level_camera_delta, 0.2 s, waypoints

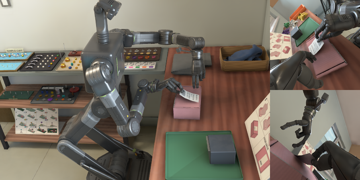R 161 964 1506, 75 44 -49, 46 -88 -8, 0, tips 15 39 124, 25 50 126, 6 52 124, -10 43 56, -22 42 51. L 253 964 1601, 4 98 20, 11 -20 97, 70, tips 15 -4 125, 24 -89 125, 6 -89 126, -10 -40 66, -21 -39 59. Base. Camera 1083, -5 52 85, 99 10 0

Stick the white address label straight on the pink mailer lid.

R496511501499500496500t501506498i499496499m500496498r500500500l500500500 L498501489500500500499t500500500i500500500m500500499r500500500l500500500 B499500500
